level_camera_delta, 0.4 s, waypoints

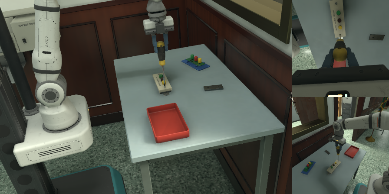R 8 445 1109, 1 100 -1, 99 -1 13, 31. Base. Camera 1414, -6 51 86, 99 12 0

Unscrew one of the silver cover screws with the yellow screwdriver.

R499506500501522500491 B500500500
